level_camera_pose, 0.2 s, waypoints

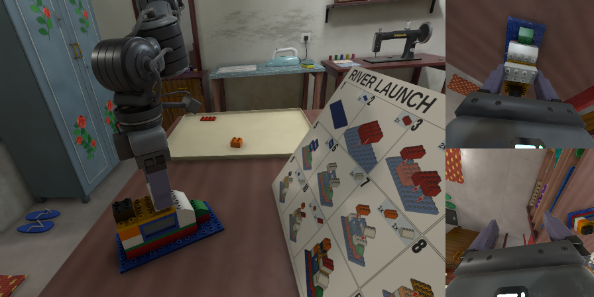R -483 139 384, 0 100 0, 94 0 35, 94. L -134 246 352, 0 100 1, 44 1 -90, 62. Base. Camera 351, -4 45 89, 100 9 0
R379535346500600500594500535094 L466561338500600501544501410062 B500500500

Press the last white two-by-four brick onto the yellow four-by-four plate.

L466563338500600500544500410051
